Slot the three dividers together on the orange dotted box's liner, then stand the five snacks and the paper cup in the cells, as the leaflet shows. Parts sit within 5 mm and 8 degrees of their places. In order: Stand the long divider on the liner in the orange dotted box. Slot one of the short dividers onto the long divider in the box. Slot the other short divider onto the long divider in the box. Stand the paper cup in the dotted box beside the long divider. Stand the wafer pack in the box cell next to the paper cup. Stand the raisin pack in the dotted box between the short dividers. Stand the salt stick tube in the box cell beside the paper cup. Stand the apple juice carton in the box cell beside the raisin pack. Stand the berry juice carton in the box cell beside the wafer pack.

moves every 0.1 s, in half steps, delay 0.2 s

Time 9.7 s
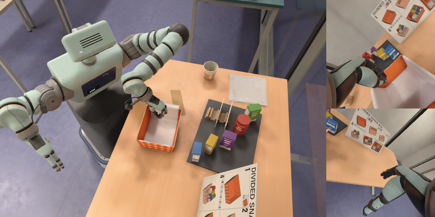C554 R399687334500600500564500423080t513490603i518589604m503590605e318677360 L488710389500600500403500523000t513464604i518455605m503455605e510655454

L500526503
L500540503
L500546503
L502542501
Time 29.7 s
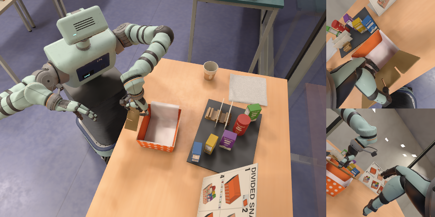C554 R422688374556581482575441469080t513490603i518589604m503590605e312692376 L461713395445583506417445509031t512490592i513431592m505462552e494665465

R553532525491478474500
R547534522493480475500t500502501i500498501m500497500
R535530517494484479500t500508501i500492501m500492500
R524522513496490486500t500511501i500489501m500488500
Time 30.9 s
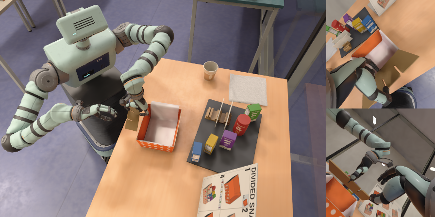C554 R441698382582557492557418494035t513516605i518563606m504563605e329727371 L461713395445583506417445509031t513490591i513430592m505462552e494665465

Rt500503500
Rt500505499i500496499m500498499
R500496506t501517495i500488496m500495498
R499494507t500499500i500501500m500499500
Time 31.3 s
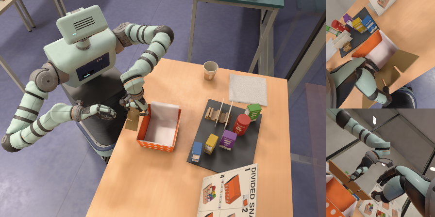C554 R441698382582557492557418494025t513521604i518558605m504559605e329727371 L461713395445583506417445509031t513490591i513430592m505462552e494665465

R500494506
Rm500502501
hold
hold
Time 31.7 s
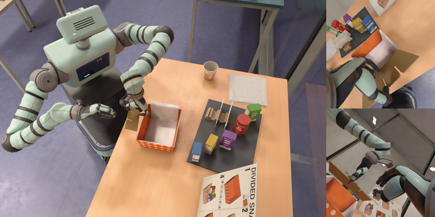C554 R441698382582557492557418494018t513525603i518555605m504557605e329727371 L461713395445583506417445509031t513490591i513430592m505462552e494665465

R511506502500498500500
R524514500
R533520499
R535522499497500500500
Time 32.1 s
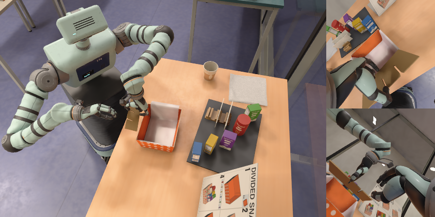C554 R442699382582557492557418495024t513521604i518558605m504558605e330728371 L461712395445583506417445509031t513490591i513430592m505462552e494665465

R534522498
R530518499
R526514501
R523514501
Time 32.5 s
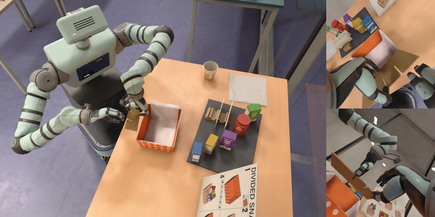C554 R449704381582557492557418496024t513521604i518558605m504558605e337733371 L461713395445583506417445509031t513490591i513430592m505462552e494665465

R520512501
R518510500
R511504502
hold
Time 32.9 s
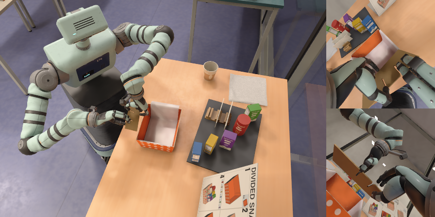C554 R454708381582557492557418496024t513521604i518558605m504558605e342737371 L461713395445583506417445509031t513490591i513430592m505462552e494665465

hold
Rt500502500i500498500m500498500
Rt500504500i500495500m500496500
Rm500496500
Rt500504500i500495500m500495500
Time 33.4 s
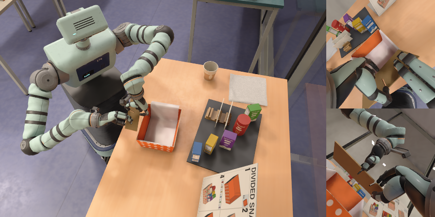C554 R456709381582557492557418496024t513521604i518558605m504557605e344738372 L461713395445583506417445509031t513490591i513430592m505462552e494665465

Ri500495500m500495500
Rt500503500i500495500m500495500
Rt500503500i500495500m500495500
Rt500503500i500495500m500495500
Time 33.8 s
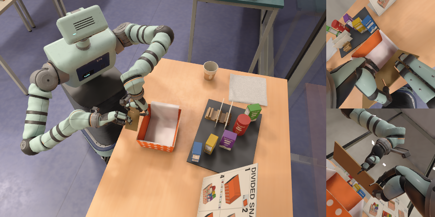C554 R456709381582557492557418496013t513526604i518551605m504552605e344738372 L461713395445583506417445509031t513490591i513430592m505462552e494665465

Rt500503500i500495500m500495500
Rt499503500i500495500m500495500
Rt499504501m500496500
Rt500504500
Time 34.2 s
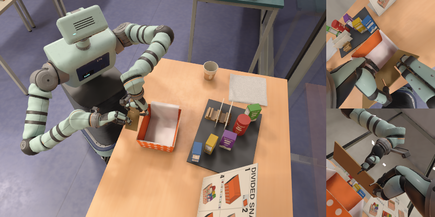C554 R456709381582557492557418496004t513529604i518546606m504546605e344738372 L461713395445583506417445509031t513490591i513430592m505462552e494665465

Rt500503499i500496499m500499499
Rt501507497i499494497m500498498
Rt501511495i499491496m500496497
hold
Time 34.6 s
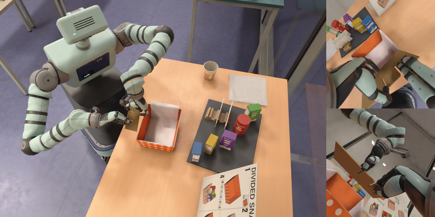C554 R456709381582557492557418496000t513530605i518543606m503543605e344738372 L461713395445583506417445509031t513490591i513430592m505462552e494665465

Rt501512496
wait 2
Lt500498500i500503499
Lt499500500i500501500
Lt500501500i500499501
Lt499502500i500498503
Lt500503501i500496504m500500501
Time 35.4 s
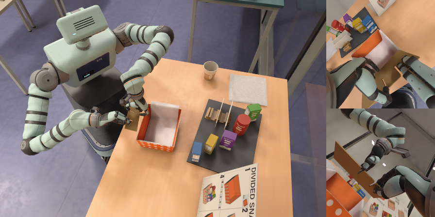C554 R456709381582557492557418496000t513531604i518542605m503543605e344738372 L461713395445583506417445509031t512490592i513430592m505462552e494665465

Lt500508508i500491510m500501505
Lt501510511i500490510
Lt500508510i500494507m500500505
Lt501505505m500500505
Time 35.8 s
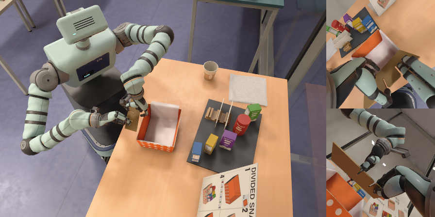C554 R456709381582557492557418496000t513531604i518542605m503543605e344738372 L461713395445583506417445509041t512496597i513422601m505463555e494665465

Lm500500505
L506488502t500500501
L514476502t500500501
L521464500
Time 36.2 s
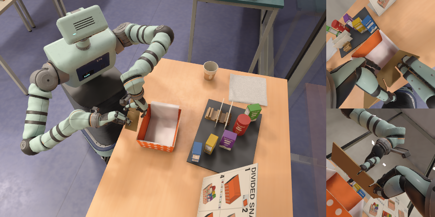C554 R456709381582557492557418496000t513531604i518542605m503543605e344738372 L461712395445583506417445509049t513503604i513418605m505463561e494665465

L526458501
L528454501
L528454501500502500500
L524458500
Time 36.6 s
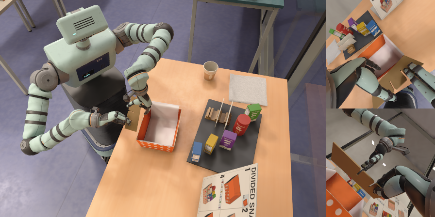C554 R456709381582557492557418496000t513531604i518542605m503543605e344738372 L466705395445583506417445509049t513503605i513418605m505463562e494662466

L521462500500500500500
L516472500
L507486501
hold
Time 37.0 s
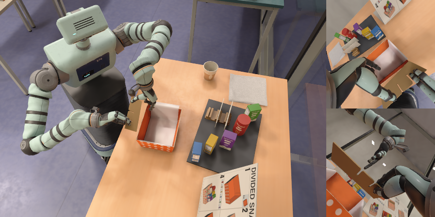C554 R456709381582557492557418496000t513531604i518542605m503543605e344738372 L472696394445583506418444510049t513503605i513418605m505463562e492659467

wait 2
Lt500501500i500499500m500500504
Lt500504499i502496499m499499517
Lt500506499i504494499m498476537
Lt500507499i504494499m498454537
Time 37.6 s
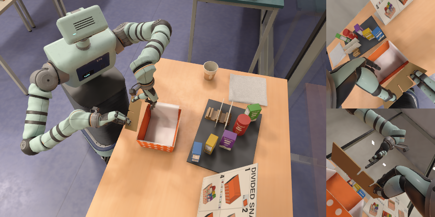C554 R456709381582557492557418496000t513531604i518542605m503543605e344738372 L472696394445583506417444510049t513503605i513418605m505463563e492659467

Lm499455523
Lm500468506
Li501500500m500485500
hold
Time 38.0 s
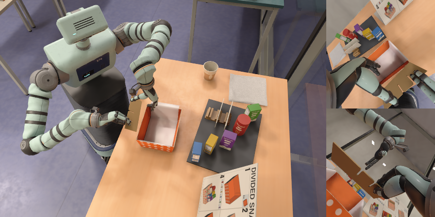C554 R456709381582557492557418496000t513531604i518542605m503543605e344738372 L472696394445583506417444510079t513510604i517411604m503426605e492659467

hold
hold
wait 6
Rt502512495i499492497m501497499
hold
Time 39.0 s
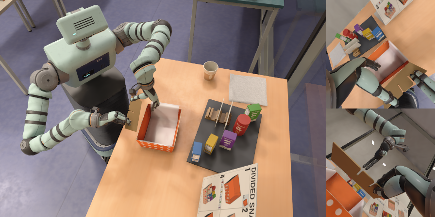C554 R456709381582557492557418496000t513531604i518542605m503543605e344738372 L472696394445583506417444510081t513510603i518411604m503411605e492659467

hold
hold
hold
hold
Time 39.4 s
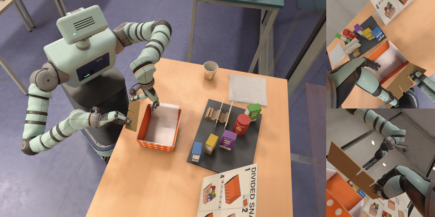C554 R456709381582557492557418496000t513532604i518542605m504544605e344738372 L472696394445583506417444510081t513510603i518411604m503411605e492659467

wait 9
Rt502511496m500495498
hold
hold
hold
hold
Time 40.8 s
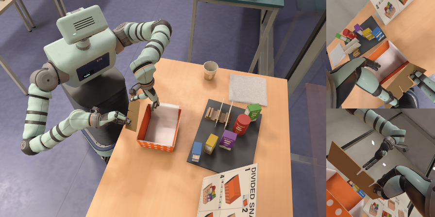C554 R456709381582557492557418496000t513532604i518542605m504543605e344738372 L472696394445583506417444510081t513510603i518411604m503411605e492659467

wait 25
Rt503511496m500494497
hold
hold
hold
hold
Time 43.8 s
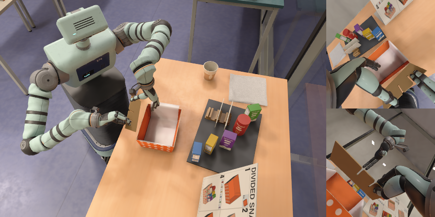C554 R456709381582557492557418496000t514532604i518542605m504542605e344738372 L472696394445583506417444510081t513510603i518411604m503411605e492659467

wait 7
Rt501511497
hold
hold
hold
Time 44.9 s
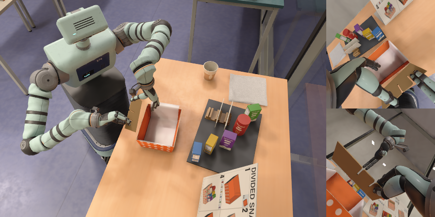C554 R456709381582557492557418496000t514531604i518542605m504542605e344738372 L472696394445583506417444510081t513510603i518411604m503411605e492659467

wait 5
Rt501512495
hold
hold
hold
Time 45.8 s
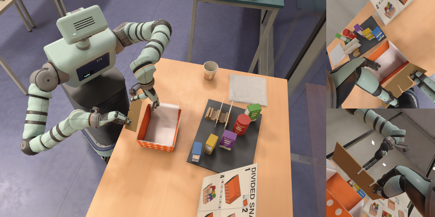C554 R456709381582557492557418496000t513531604i518542605m504542605e344738372 L472696394445583506417444510081t513510603i518411604m503411605e492659467

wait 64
Rt500512496i499493497
hold
hold
hold
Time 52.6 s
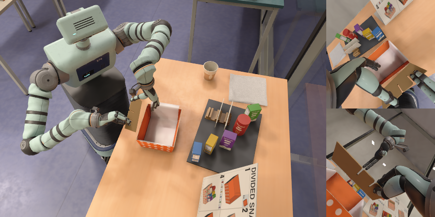C554 R456709381582557492557418496000t513531604i518542605m504542605e344738372 L472696394445583506417444510081t513510603i518411604m503411605e492659467

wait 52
Rt502512496
hold
hold
hold
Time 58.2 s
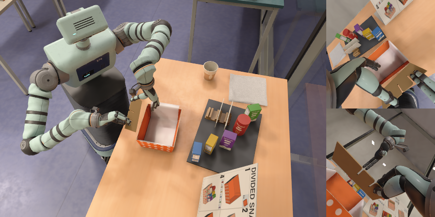C554 R456709381582557492557418496000t513531604i518542605m504542605e344738372 L472696394445583506417444510081t513510603i518411604m503411605e492659467

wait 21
Rt501513495i499493498
hold
hold
hold
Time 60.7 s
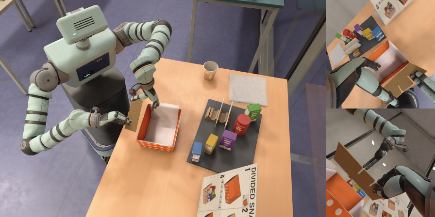C554 R456709381582557492557418496000t513532604i518543606m504542605e344738372 L472696394445583506417444510081t513510603i518411604m503411605e492659467

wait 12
Rt500512496
hold
hold
hold
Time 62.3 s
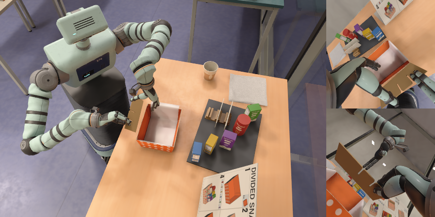C554 R456709381582557492557418496000t513532604i517543606m504542605e344738372 L472696394445583506417444510081t513510603i518411604m503411605e492659467

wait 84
Rt500513495m500496498
hold
hold
hold
hold
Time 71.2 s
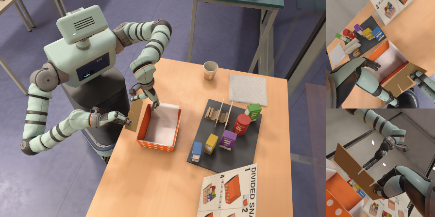C554 R456709381582557492557418496000t513532604i517543606m503542605e344738372 L472696394445583506417444510081t513510603i518411604m503411605e492659467

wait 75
L511494520500500494500
L521490540498500487500
L535484560497500479500e530490550
L546482578498500472500
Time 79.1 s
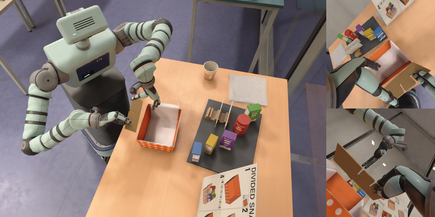C554 R456709380582557492557418496000t512532604i517543606m503543605e344738372 L474696397447585506416447510081t513510603i518411604m503411605e493658468

L553480586498500469500
L553478589496500468500
L554480590498500466500
L554482590498500466500
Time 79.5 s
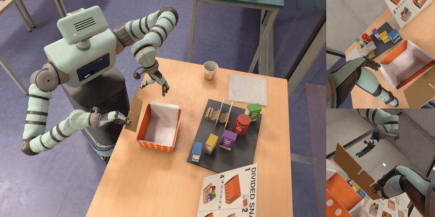C554 R456709381582557492557418496000t512532604i517543606m503543605e344738371 L484693413466594503407466511081t513510603i518411604m503411605e499654483

L551482587498498469500e519502575
L548482579499498470500
L537486561500500476500
L524490542500500484500
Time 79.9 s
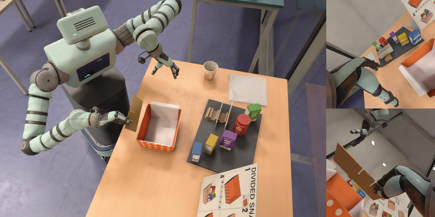C554 R456709381582557492557418496000t512532604i517543606m503543605e344738371 L496689432490599500401490511081t513511603i518411604m503411605e504652502

L511492520
L502494507
L499496502501500498500
hold
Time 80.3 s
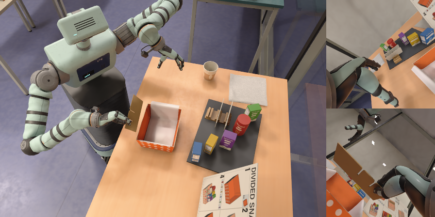C554 R456709381582557492557418496000t512532604i517543606m503543605e344738371 L502688439499600499401499511081t513511603i518411604m503411605e506653511

hold
hold
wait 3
R506496500502500507500
R514496499502502513500
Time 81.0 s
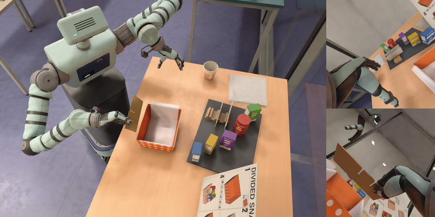C554 R456709381582557492557418496000t512532604i517543606m503543605e344738371 L502688439500600500401500511081t513511603i518411604m503411605e505652511

R524496500503502521500
R533496499503504527500
R535496499505504531500
R538500499505504534500
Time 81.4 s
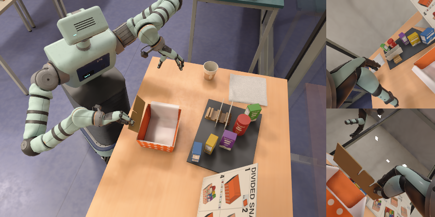C554 R460709380574567493567426493000t512532604i517543606m503543605e348733368 L501688439500600500401500511081t513511603i518411604m503411605e505652511

R538504499505506534500
R538508499505506534500t502512495
R540512497505504534500
R540516497505504534500
